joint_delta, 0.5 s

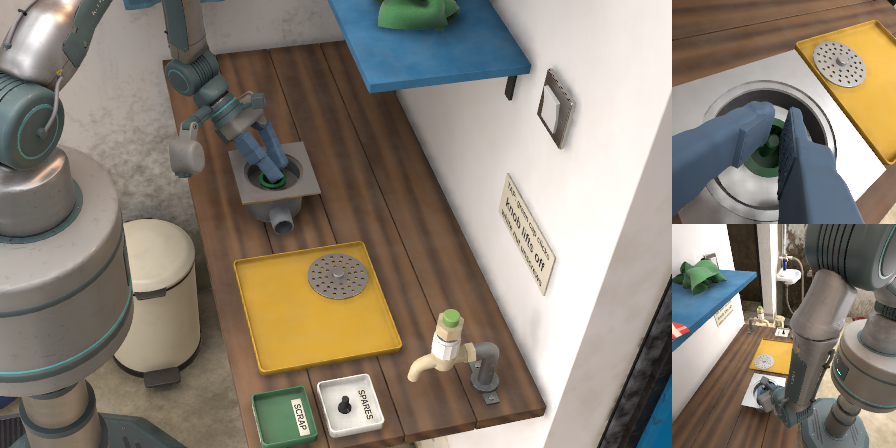R joints -36 58 116 -83 50 -10, 496 104 910, 42 -63 -65, -82 -58 3, 10. Torso joints 334. Camera -36 -1185 2176, 33 63 -71, 91 -42 5

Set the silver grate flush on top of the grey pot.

R501505499494496507515
